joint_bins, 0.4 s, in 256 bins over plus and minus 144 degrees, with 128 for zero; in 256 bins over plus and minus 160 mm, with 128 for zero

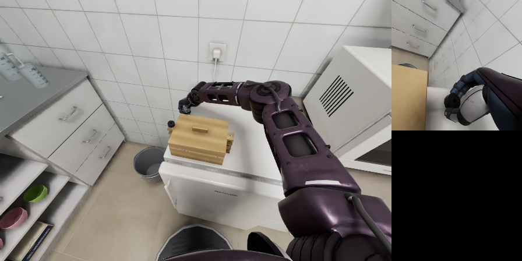R joints 89 20 -115 61 95 -31 12, 654 -51 16, 0 0 -100, 85 53 0, 22, tips 13 21 104, 20 56 105, 5 55 105, -8 34 51, -18 33 46. Torso joints 646. Base. Camera 128 -15 512, 63 -11 -77, -17 -99 0

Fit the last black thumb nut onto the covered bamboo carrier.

128 128 128 129 128 128 129 22 128 129 128 128 128 128 128 128 128 127 129 125 128 129 126 128 128 128 128
